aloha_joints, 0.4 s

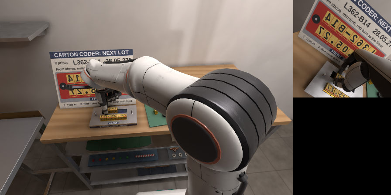R joints -37 9 106 -39 50 38, 547 319 46, -11 0 -99, 99 4 -11, 10, tips 29 35 178, 29 71 175, 9 62 105, -14 57 94, -31 56 87. Torso joints 381. Base. Camera 24 152 593, 73 -5 -68, -7 -100 0
[-0.652, 0.150, 1.847, -0.674, 0.865, 0.658, 0.07, 0.029, 0.035, 0.178, 0.029, 0.071, 0.175, 0.009, 0.062, 0.105, -0.014, 0.057, 0.094, -0.031, 0.056, 0.087, 0.381, 0.000, 0.000, 0.000]

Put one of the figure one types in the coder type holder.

[-0.652, 0.149, 1.848, -0.674, 0.863, 0.658, 0.18, 0.033, 0.023, 0.177, 0.029, 0.081, 0.177, 0.009, 0.061, 0.106, -0.014, 0.057, 0.094, -0.031, 0.055, 0.087, 0.381, 0.000, 0.000, 0.000]
